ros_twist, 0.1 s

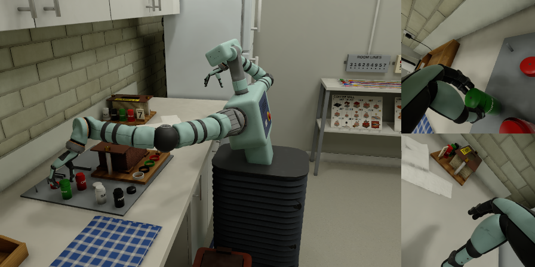R 327 -392 193, 0 0 -100, 100 0 0, 81, tips 13 -10 103, 18 89 104, 3 90 105. L 591 631 74, -3 4 -100, -48 -88 -2, 36, tips 12 -16 105, 21 -64 105, 5 -65 106. Base. Camera -150 1392 640, 28 -88 -38, -95 -30 -1

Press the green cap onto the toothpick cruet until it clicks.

right_twist: {linear: {x: 0.000, y: 0.000, z: 0.000}, angular: {x: 0.00, y: 0.00, z: 0.00}}
right_gripper: {position: 0.081}
right_thumb: {thumb_x: 0.000, thumb_y: 0.000, thumb_z: 0.000}
right_index: {index_x: 0.000, index_y: 0.000, index_z: 0.000}
right_middle: {middle_x: 0.000, middle_y: 0.000, middle_z: 0.000}
left_twist: {linear: {x: 0.000, y: 0.000, z: 0.000}, angular: {x: 0.00, y: 0.00, z: 0.00}}
left_gripper: {position: 0.041}
left_thumb: {thumb_x: 0.000, thumb_y: 0.000, thumb_z: 0.000}
left_index: {index_x: 0.000, index_y: 0.000, index_z: 0.000}
left_middle: {middle_x: 0.000, middle_y: 0.000, middle_z: 0.000}
cmd_vel: {linear: {x: 0.000, y: 0.000}, angular: {z: 0.00}}
